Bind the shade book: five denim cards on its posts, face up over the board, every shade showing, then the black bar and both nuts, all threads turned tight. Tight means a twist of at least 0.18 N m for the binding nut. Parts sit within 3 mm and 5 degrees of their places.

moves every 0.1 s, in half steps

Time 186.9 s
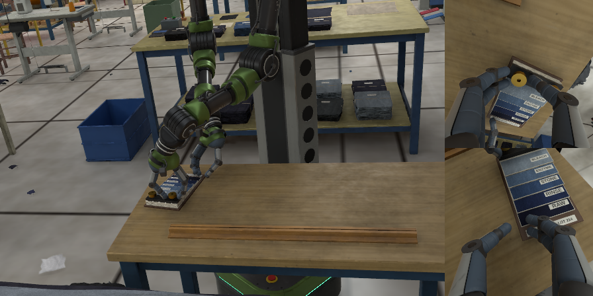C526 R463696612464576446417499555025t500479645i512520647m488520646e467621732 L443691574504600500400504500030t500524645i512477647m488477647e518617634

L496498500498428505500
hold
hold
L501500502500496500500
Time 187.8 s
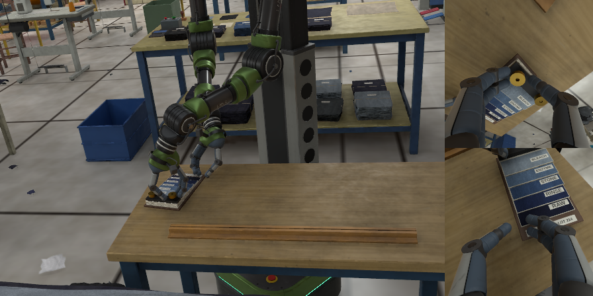C526 R463696612464576446417499555025t500479645i512520647m488520646e467621732 L442691574502600501408502460028t500523645i512479647m488478647e520618637

L500498500i500506500m500505500
Rm500504502 Lt500495500i500505500m500505500
Lt500497499i500503499m500502500
Lt500494498i500505498m500503499
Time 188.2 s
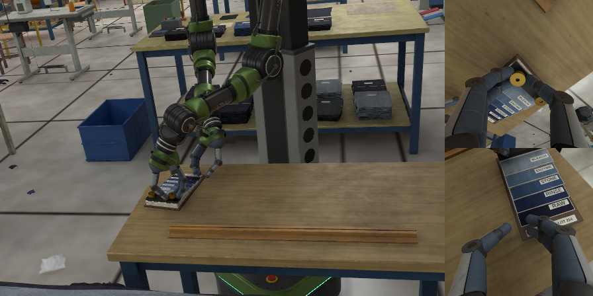C526 R463696612464576446417499555025t500479645i512520647m488520646e467621732 L442691574502600501408502460017t500518645i512484647m488483647e520618636

Lt500492497i500507497m500506498
Lt500492497i500507497m500506497
L499498503500502500500t500491497i500508497m500508497
L501498502500506500500i500508497
L501498502500532500500
L502498504499570498500
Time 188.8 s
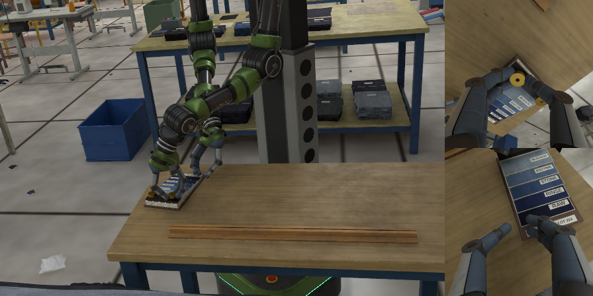C526 R463696612464576446417499555024t500479645i512520647m488520646e467621732 L442691574502600501407502464015t500517645i512484646m488484646e520618636

L500498504499608498500t500491497i500509498
L500498504500632500500
L500498504503644501500t500490496i500508497
L500498504503650501500
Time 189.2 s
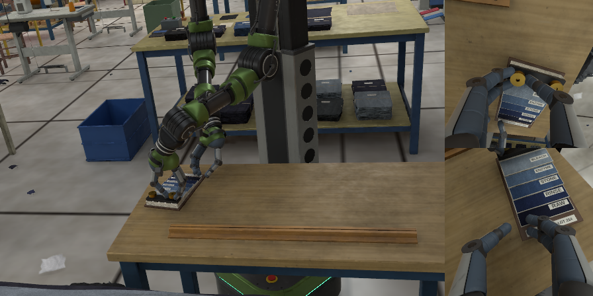C526 R463696612464576446417499555024t500479645i512520647m488520646e467621732 L442691574504600499403504525015t500517645i512485647m488485646e516615630

L502498504503652501500
L502498504503652501500
L502498504503652501500
Rm500505503 L504496503503652501500
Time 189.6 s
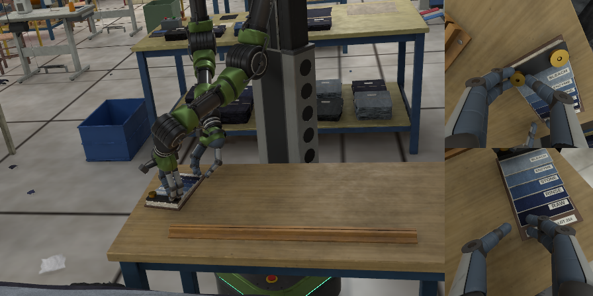C526 R463696612464576446417499555024t500479645i512520647m488520646e467621732 L442691574502600496452504587015t500516645i512485646m488485646e507609620

L504496503503650501500
L503496501502650499500
L503496501501650497500
L503496501501652497500
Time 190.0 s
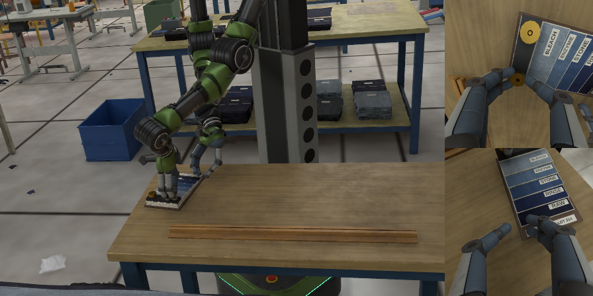C526 R463696612464576446417499555024t500479645i512520647m488520647e467621732 L443692574498600496530504595015t500516645i512485646m488485646e497601614

Rm500505502 L503496501501652497500
L502496499501652497500
L502496499501650497500
L502496499501650497500
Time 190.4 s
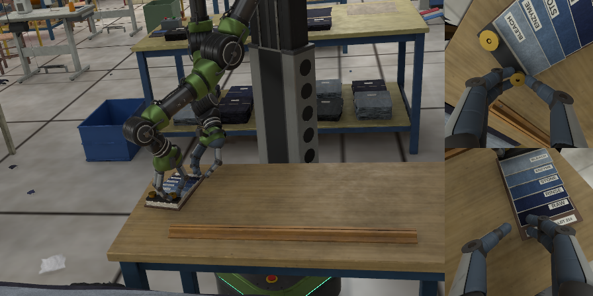C526 R463696612464576446417499555024t500479645i512520647m488520647e467621732 L443692574496600498590504544015t500517645i512485646m488485646e491599616

L501496497499650498500
L499496498499652498500
L499498498498652496500
L500498500498652496500
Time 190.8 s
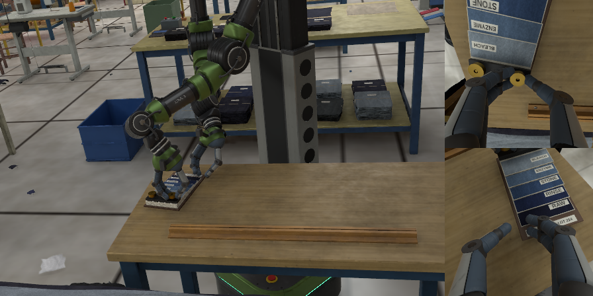C526 R463696612464576446417499555024t500479645i512520647m488520647e467621732 L443692574496600502594504465015t500517645i512485646m488485646e496605624

L500498500496652497500
L500496500497652499500
L502498499497650499500
L500498500499650498500
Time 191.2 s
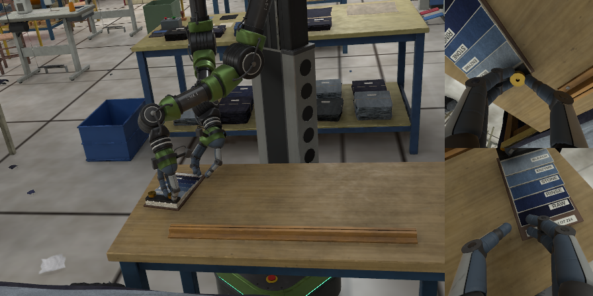C526 R463696612464576446417499555024t500479645i512520647m488520647e467621732 L442692573498600503538504408015t500517645i512485646m488485646e507613633

Rm500505501 L500498500499648498500
L501498502498646501500
L500498500498630501500
L500498500497590504500
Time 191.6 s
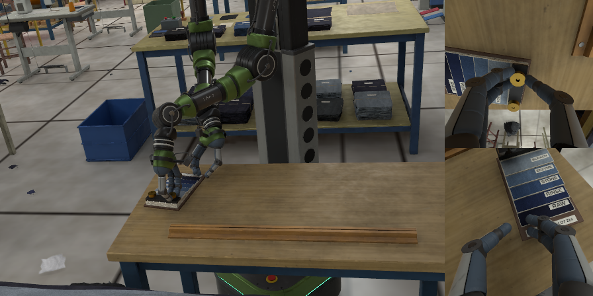C526 R463696612464576446417499555025t500479645i512520647m488520646e467621732 L442692573502600503462504407015t500517645i512485646m488485646e516617637

hold
hold
Lt500493498i500506498m500506498
Rm500504503 L500498500500502500500t500494498m500505498
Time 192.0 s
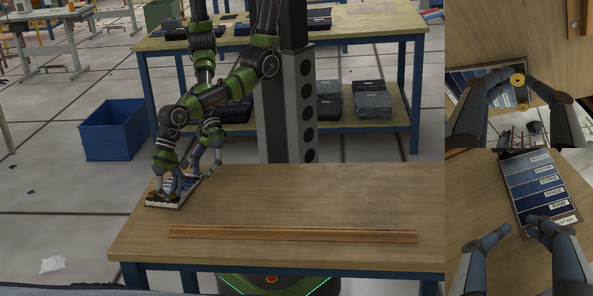C526 R463696612464576446417500555025t500479645i512520647m488520646e467621732 L442691573501600502444502417015t500516645i512485646m488484646e519618638

Lt500493498i500507498m500506498
Lt500492497i500508497m500507497
Lt500494498i500506498m500505498
L501498502t500499500i500501500m500501500
Rm500505502 Lt500501500i500499500m500499500
L501496502500498500500t500503500i500498500m500497500
L503496501500484500500t500504500i500497500m500496500
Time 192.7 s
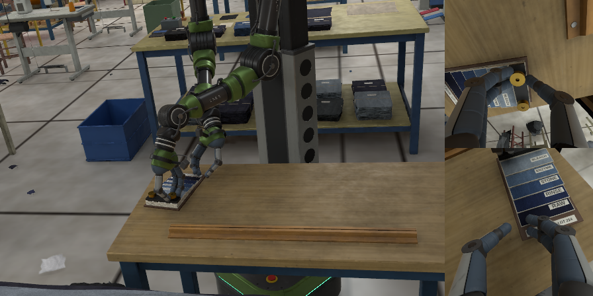C526 R463696612464576446417499555024t500479645i512520647m488520647e467621732 L442691573501600502444502417019t500519645i512482647m488482646e519618638

L503498501500448500500t500505500i500494500m500495500
L503498501500408500500m500496500
L503500501500378500500t500503500
L502498499498360501500
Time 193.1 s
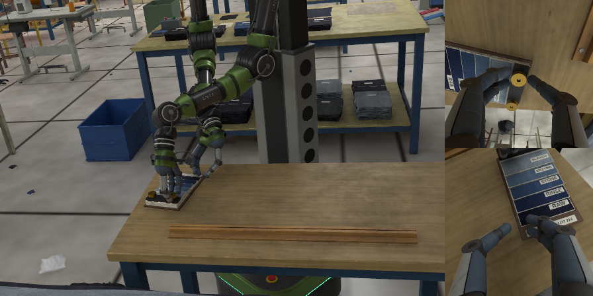C526 R463696612464576446417499555025t500479645i512520647m488520647e467621732 L443691574500600504487504401029t500523645i512477647m488478646e515617637

L502498499498352501500
L502496499497348499500
L502496499497348499500
L503496501497348499500
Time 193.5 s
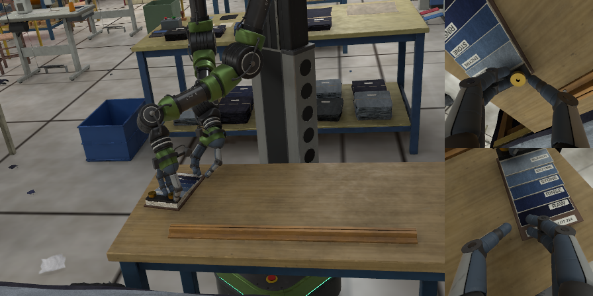C526 R463696612464576446417499555024t500479645i512520647m488520647e467621732 L443691574497600503563504422029t500524645i512477647m488478646e505612632

L503496501499348498500
L504498503499348498500
L504496503501348497500
L504498503501350497500
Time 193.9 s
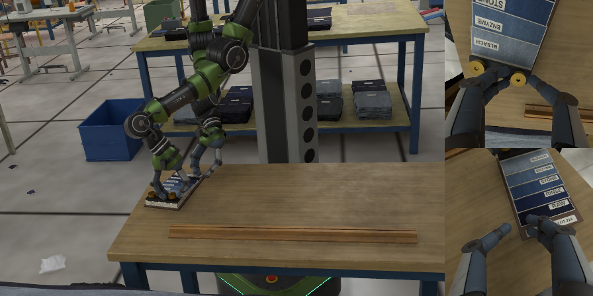C526 R463696612464576446417500555024t500479645i512520647m488520647e467621732 L443691574496600500598504482029t500524645i512477647m488478646e494604623

L504496503502350499500
L504496503502350499500
L504496503502348499500
L502498504502348499500
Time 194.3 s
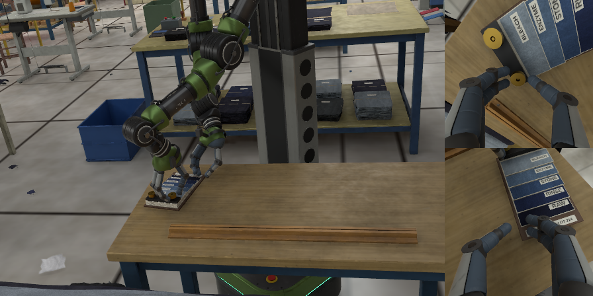C526 R463696612464576446417500555024t500479645i512520647m488520647e467621732 L443691574497600498574504567029t500524645i512477647m488478646e491598614

L502498504502348499500
L500498504502348499500
L500498504500350500500
L499498503501348502500
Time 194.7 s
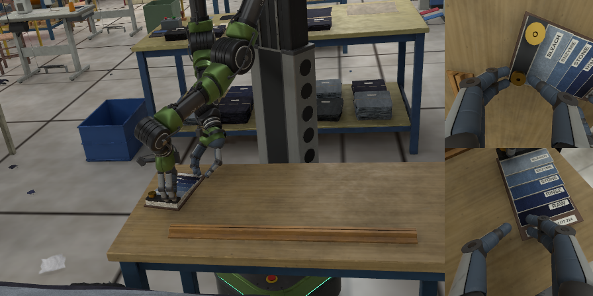C526 R463696612464576446417499555024t500479645i512520647m488520647e467621732 L442691574500600496502504600029t500524645i512477647m488478646e498602614

L499500503501348502500
L499500503501348502500
L499498503501348502500
L499498503501348502500
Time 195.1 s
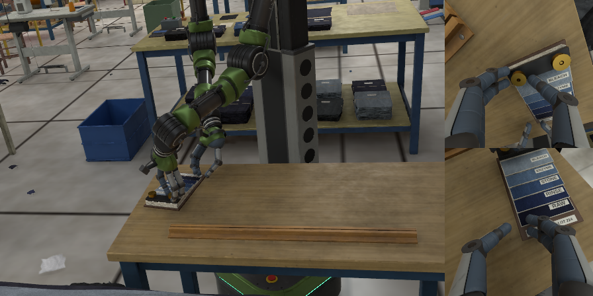C526 R463696612464576446417499555025t500479645i512520647m488520647e467621732 L442691574503600497428504570029t500524645i512477647m488478646e509611622

L499498503499348503500
L498498501500350504500
L498498501499354503500
L499498498497360504500
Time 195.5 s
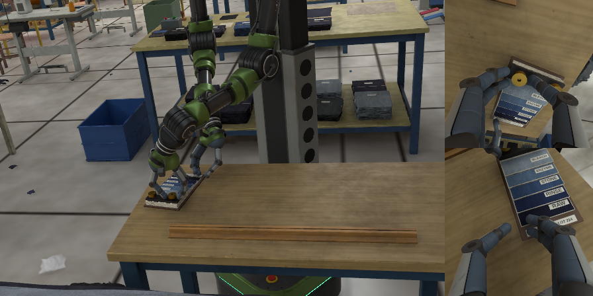C526 R463696612464576446417499555025t500479645i512520647m488520647e467621732 L443691574504600500400504497029t500524645i512477647m488478646e517616632

L496498500497394504500
L496498500498436505500
L496498502
hold
